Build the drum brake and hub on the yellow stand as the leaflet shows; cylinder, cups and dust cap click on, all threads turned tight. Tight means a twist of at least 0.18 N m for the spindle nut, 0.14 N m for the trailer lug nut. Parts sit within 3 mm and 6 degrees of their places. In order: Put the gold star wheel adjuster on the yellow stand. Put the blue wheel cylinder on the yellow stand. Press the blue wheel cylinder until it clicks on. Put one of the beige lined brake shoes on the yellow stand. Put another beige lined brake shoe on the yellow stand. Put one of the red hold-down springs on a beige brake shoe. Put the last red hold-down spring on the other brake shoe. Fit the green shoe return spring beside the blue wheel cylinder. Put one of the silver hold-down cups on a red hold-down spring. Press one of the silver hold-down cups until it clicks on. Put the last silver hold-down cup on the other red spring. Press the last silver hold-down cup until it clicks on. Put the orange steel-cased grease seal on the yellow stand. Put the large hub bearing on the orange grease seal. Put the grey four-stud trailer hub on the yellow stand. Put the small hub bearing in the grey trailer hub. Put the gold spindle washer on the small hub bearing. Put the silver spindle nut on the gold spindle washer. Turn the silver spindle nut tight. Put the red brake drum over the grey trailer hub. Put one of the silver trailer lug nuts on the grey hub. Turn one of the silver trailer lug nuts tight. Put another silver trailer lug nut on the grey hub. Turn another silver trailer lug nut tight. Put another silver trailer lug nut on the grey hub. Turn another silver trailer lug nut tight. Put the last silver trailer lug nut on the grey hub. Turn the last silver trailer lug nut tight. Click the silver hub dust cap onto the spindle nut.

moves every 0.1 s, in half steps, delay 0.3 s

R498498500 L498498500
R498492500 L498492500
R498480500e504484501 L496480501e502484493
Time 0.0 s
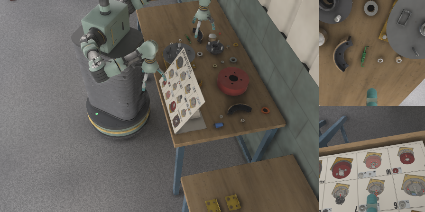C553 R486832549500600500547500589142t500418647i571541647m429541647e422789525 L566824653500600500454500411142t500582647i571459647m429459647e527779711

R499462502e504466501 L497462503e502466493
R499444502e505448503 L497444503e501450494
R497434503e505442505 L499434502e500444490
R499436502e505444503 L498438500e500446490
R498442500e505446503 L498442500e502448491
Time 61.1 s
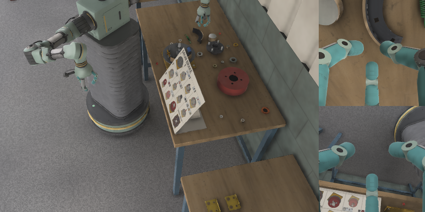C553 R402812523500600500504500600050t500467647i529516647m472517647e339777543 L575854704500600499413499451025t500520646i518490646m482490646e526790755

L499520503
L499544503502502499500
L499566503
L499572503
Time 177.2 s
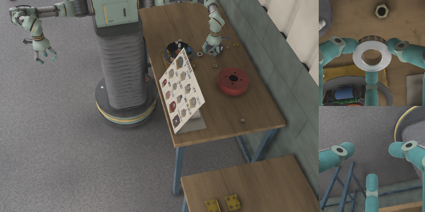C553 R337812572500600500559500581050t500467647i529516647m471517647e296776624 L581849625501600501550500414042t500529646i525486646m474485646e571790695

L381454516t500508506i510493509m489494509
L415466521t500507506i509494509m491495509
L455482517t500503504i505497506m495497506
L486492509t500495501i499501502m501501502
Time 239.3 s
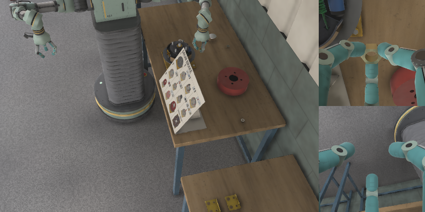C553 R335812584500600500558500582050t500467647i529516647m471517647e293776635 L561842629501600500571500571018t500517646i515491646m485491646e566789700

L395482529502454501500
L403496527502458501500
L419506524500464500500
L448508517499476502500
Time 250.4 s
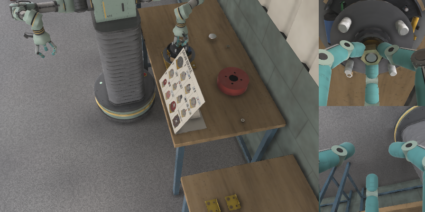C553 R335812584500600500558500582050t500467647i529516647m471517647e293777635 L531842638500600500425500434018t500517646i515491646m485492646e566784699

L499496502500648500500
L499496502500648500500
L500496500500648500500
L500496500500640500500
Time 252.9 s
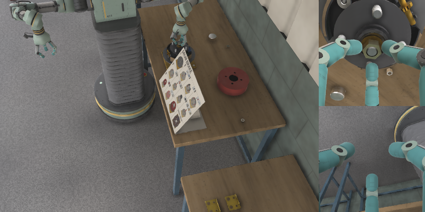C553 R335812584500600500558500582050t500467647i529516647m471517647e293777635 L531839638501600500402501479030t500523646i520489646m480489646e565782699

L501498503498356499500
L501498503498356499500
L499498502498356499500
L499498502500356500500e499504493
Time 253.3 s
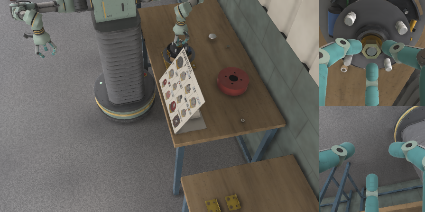C553 R335812584500600500558500582050t500467647i529516647m471517647e293777635 L531839638500600501461501408030t500523646i520489647m480489646e566784699

L499498502500356500500
L499498502500358500500
L501498503498358499500
L501498503498356499500
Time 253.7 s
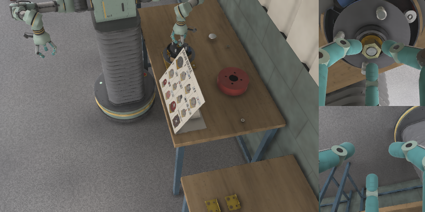C553 R335812584500600500558500582050t500467647i529516647m471517647e293777635 L531839638500600500534500406030t500523646i520489647m480489646e566786699

L500498504500356500500
L499498502500356500500
L499498502500356500500e500504496
L499498502500356500500
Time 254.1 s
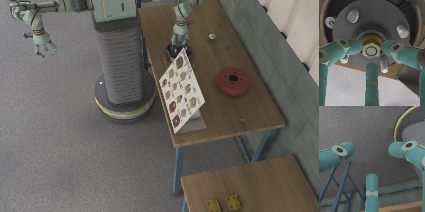C553 R335812584500600500558500582050t500467647i529516647m471517647e293777635 L531839638501600500593500463030t500523646i520489647m480489646e566787698

L499500502498362499500
L499510502498390499500
L501520503500426500500
L501518503500460500500
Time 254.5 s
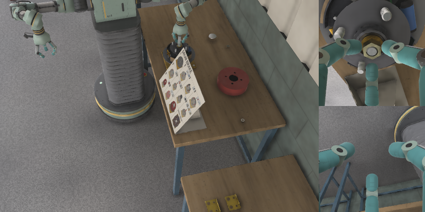C553 R335812584500600500558500582050t500467647i529516647m471517647e293777635 L531839638500600500589500546030t500523646i520489647m480489646e566788698

L501510503
hold
hold
hold
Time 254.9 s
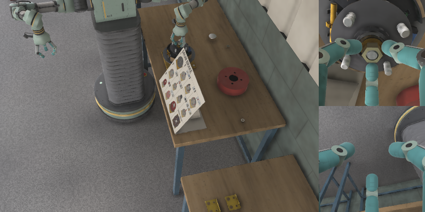C553 R335812584500600500558500582050t500467647i529516647m471517647e293777635 L531842638500600500552499585030t500523646i520489647m480489646e566791698

L499498502500502500500t500496500i495502500m504502500
L499498502500506500500
L499498502500508500500t500496500i495503500
L499498502500518500500t500496500i495503500m504502500
L499498502500556500500t500501500i500501500m504502500
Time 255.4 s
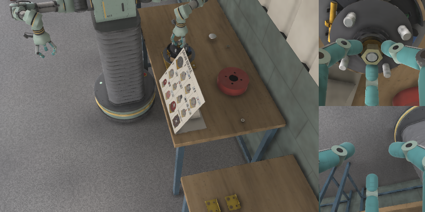C553 R335812584500600500558500582050t500467647i529516647m471517647e293777635 L531842638501600500552499585026t500521646i518490647m482489646e566791698

L501498503500600500500t500497498i495503497m504502498
L501498503500630500500t500490495i487508492m512506493
L501498503500642500500t500486494i483511490m516508491
L499498502500646500500t500486494i482512489m518509490e497484496
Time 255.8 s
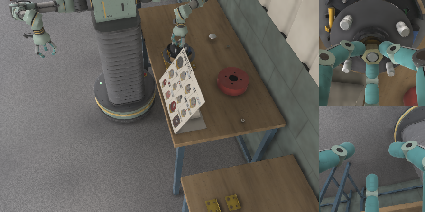C553 R335812584500600500558500582050t500467647i529516647m471517647e293777635 L531842638501600500574499567022t500520647i516491647m484491647e566791698

L499496502500648500500t500484492i480513487m519510488
L499496502500648500500t500483492i478514486m521512487
L499496502502648501500
L499496502500648500500m521511487
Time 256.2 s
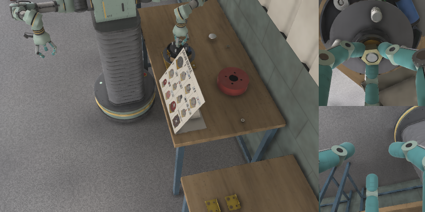C553 R335812584500600500558500582050t500467647i529516647m471517647e293777635 L531842638501600500599499488018t500518646i514491646m485492646e566789699

L499496502500648500500
L499496502500648500500
L499496502500648500500e497482496
L499496502502648501500
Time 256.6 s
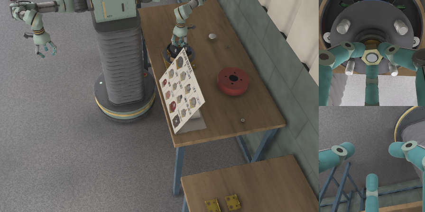C553 R335812584500600500558500582050t500467647i529516647m471517647e293777635 L531843638501600500563500422018t500517646i514491646m485492646e566788699

L499496502500646500500
L499496502500646500500
L499496502500648500500i478515486
L499496502502648501500
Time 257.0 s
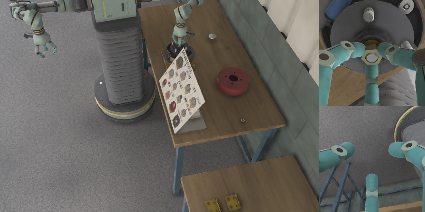C553 R335812584500600500558500582050t500467647i529516647m471517647e293776635 L531843638500600500481500402018t500517646i514491646m485491646e566785699

L499496502502648501500
L499496502500648500500
L499496502500648500500e498486499
L499496502500648500500
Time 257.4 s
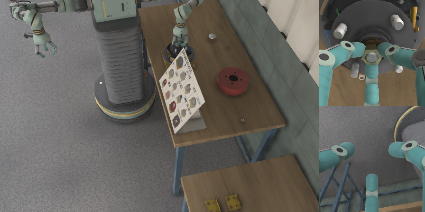C553 R335812584500600500558500582050t500467647i529516647m471517647e293777635 L531843638500600500408500461018t500517646i514491646m485491646e566784699

L499496502500648500500
L499496502500648500500
L499496502500640500500i479516485
L499496502500598500500
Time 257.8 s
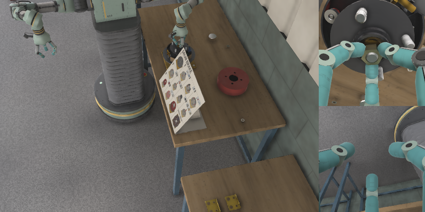C553 R335812584500600500558500582050t500467647i529516647m471517647e293777635 L531843638500600500407500536018t500517646i514491647m485491646e565782699

L499496502500552500500
Lt500486493i482514488m519509489
Lt500489495i485512491m515507492
hold
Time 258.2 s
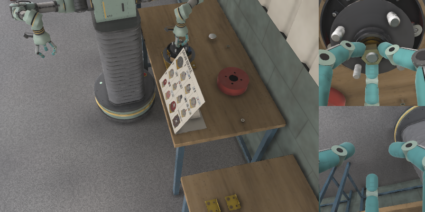C553 R335812584500600500558500582050t500467647i529516647m471517647e293777635 L531843638500600500455500589018t500517646i514491646m485492646e565782700

hold
L499496502501496498500t500494497i492506495m508504496
L499494502501492498500t500499500i499500500m501500500
L499484502500478500500t500501500i501499500m499499500
L499474502500458500500t500502500i502499500m498499500
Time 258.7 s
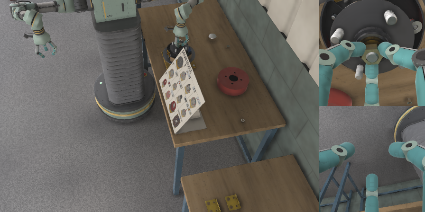C553 R335812584500600500558500582050t500467647i529516647m471517647e293777635 L531843638500600500458500591019t500518646i515492647m485491646e565781700

L499476502500422500500t500503499i503498499m497499499e499490497
L499486502500390500500e499492497
L499494502500370500500t500502500i503498500m498499500e500500496
L501498503498362499500
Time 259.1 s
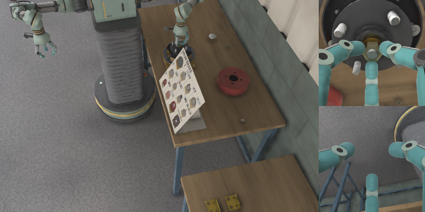C553 R335812584500600500558500582050t500467647i529516647m471517647e293777635 L531840638500600500444500583023t500520646i517490647m483490646e565781699

L501498503498358499500t500501501m499499501
L501498503498356499500
L501498503500356500500
L499498502500358500500
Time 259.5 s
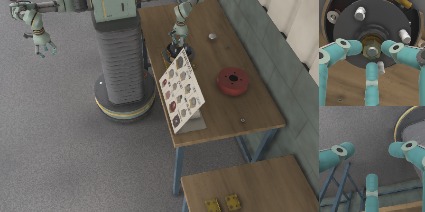C553 R335812584500600500558500582050t500467647i529516647m471517647e293776635 L531839638500600500401500511029t500523646i520488647m481489646e565781699

L499498502500358500500
L499498502498358499500e501504498
L501498503498358499500
L500498504498358499500
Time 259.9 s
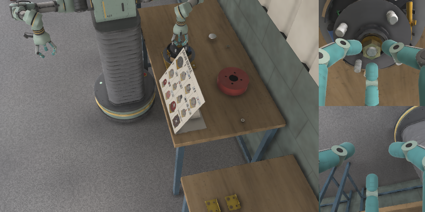C553 R335812584500600500558500582050t500467647i529516647m471517647e293777635 L531839638500600501419501441030t500523647i520488647m480489647e565783699

L501498503500356500500
L499498502500356500500
L499498502500356500500
L499498502498358499500
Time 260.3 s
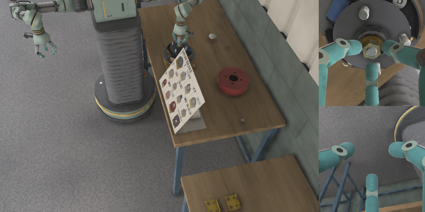C553 R335812584500600500558500582050t500467647i529516647m471517647e293777635 L531839638500600500501500400030t500523647i520488647m480488647e566785699

L501498503498358499500
L501498503500358500500e501504498
L499498502500358500500
L499498502500358500500
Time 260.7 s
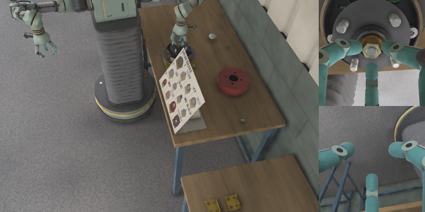C553 R335812584500600500558500582050t500467647i529516647m471517647e293777635 L531839638501600500569500427030t500523647i520488647m480488647e566786699

L499498502500358500500
L499498502498358499500
L501498503498356499500
L501500503500362500500
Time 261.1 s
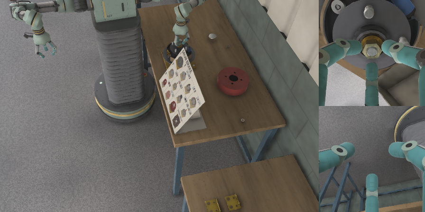C553 R335812584500600500558500582050t500467647i529516647m471517647e293776635 L531839638500600500600500503030t500523647i520488647m480488647e566788698

L501510503500390500500
L499520502500426500500
L499518502500460500500
Le500498500
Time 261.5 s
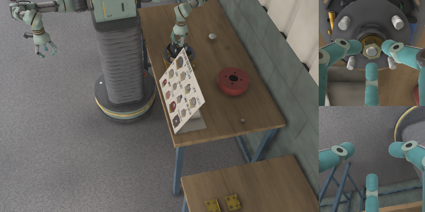C553 R335812584500600500558500582050t500467647i529516647m471517647e293776635 L531840638500600500559499580030t500523647i520488647m480488647e566791698

hold
hold
hold
hold
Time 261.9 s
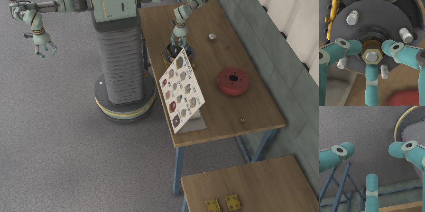C553 R335812584500600500558500582050t500467647i529516647m471517647e293777635 L531842638500600501544499590030t500523647i520488647m480488647e566792698

L499498502500502500500t500494500i496503500m504503500
L499498502500504500500
L499498502500508500500t500494500i496503500m505503500
L499498502500518500500t500500499i495503500m505503500
L499498502500556500500t500500499i498501500m501500500
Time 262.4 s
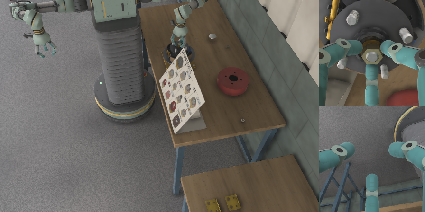C553 R335812584500600500558500582050t500467647i529516647m471517647e293777635 L531842638500600501545499589025t500520647i518489647m482490647e566791698

L499498502500600500500t500491496i492505495m509505495
L501500503500630500500t500483493i484510490m518509489
L501498503500642500500t500481492i482512488m521511487
L501498503500646500500t500485493i484511490m517510490
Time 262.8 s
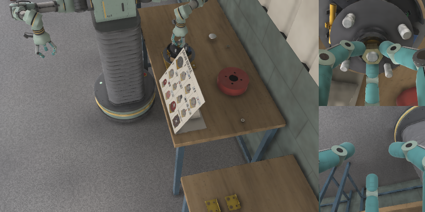C553 R335812584500600500558500582050t500467647i529516647m471517647e293777635 L531842638500600501561499579022t500520647i515491647m484491648e566791698

L499498502500648500500t500484492i482512488m519512488
L499498502500648500500t500482491i480514486m521513486e497486496
L499498502500648500500i479514486m522513486
L499498502502648501500
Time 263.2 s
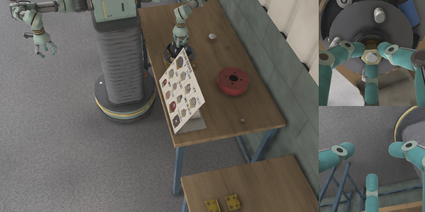C553 R335812584500600500558500582050t500467647i529516647m471517647e293777635 L531843638501600500600499508018t500517646i514491646m485491646e566790698

L499496502502648501500
L499496502502648501500
L499496502500648500500
L499498502500648500500e497486496
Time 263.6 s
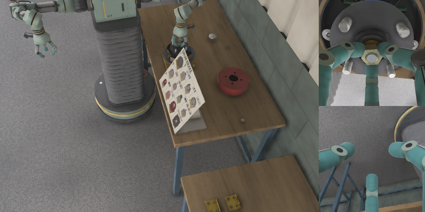C553 R335812584500600500558500582050t500467647i529516647m471517647e293777635 L531843638501600500561500421018t500517646i514491646m485491646e566787699

L499498502500648500500
L499496502502648501500
L499496502502646501500i480515486
L499498502502646501500
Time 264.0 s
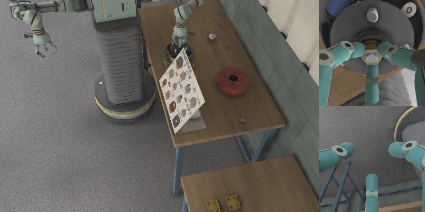C553 R335812584500600500558500582050t500467647i529516647m471517647e293777635 L531843638501600500489500401018t500517646i514491646m485491646e566786699

L499498502500648500500
L499498502500648500500e500488500
L499496502500648500500
L499498502500648500500t500487494i486512491m516510491
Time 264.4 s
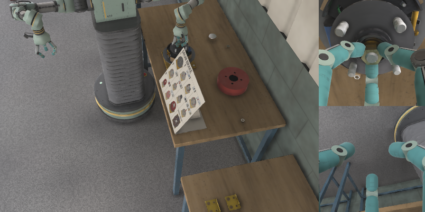C553 R335812584500600500558500582050t500467647i529516647m471517647e293777635 L531843638500600501417501444018t500517646i514491646m485491646e566785699

L499498502500648500500
L499498502500648500500t500486494i485513490m517510490e497488496
L499498502502640501500t500487494i486512491
L499498502500598500500t500486493i485513490
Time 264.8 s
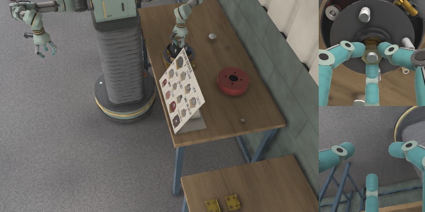C553 R335812584500600500558500582050t500467647i529516647m471517647e293776635 L531843638501600500408500539018t500517647i514491646m485492646e566783699

L499498502500552500500t500484492i483514488m520511488
Lt500483491i482515487m521511487
Lt500481490i480516485m523512485
Li480516486
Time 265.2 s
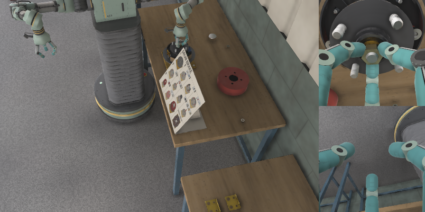C553 R335812584500600500558500582050t500467647i529516647m471517647e293776635 L531843638500600500447500585018t500517647i514491646m485492646e565781699

hold
Lt500490496i489508494m512507494
L499496502500496500500t500501500i499500500m501500500
L499490502500486500500t500502500i501499500m499499500
L499478502500470500500t500502500i502499500m498499500
L499474502500442500500t500503499i503499499m497499499
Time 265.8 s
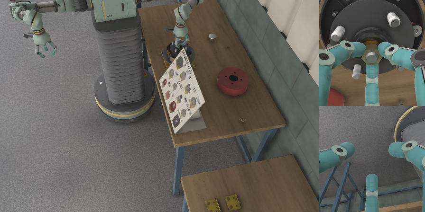C553 R335812584500600500558500582050t500467647i529516647m471517647e293776635 L531843638500600500450500587020t500518647i515491647m484491647e565781699

L499480502498406499500t500503500i503498500
L501490503500378500500t500503500m497498500
L501496503498364499500i502499500e499500497
L501498503500358500500
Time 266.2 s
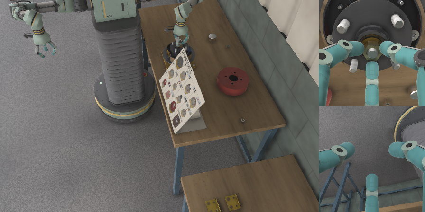C553 R335812584500600500558500582050t500467647i529516647m471517647e293776635 L531840638500600500432500573025t500521646i517490646m482490646e565781699

L499498502498358499500i501500500
L499498502500356500500
L501498503498358499500
L501498503500358500500
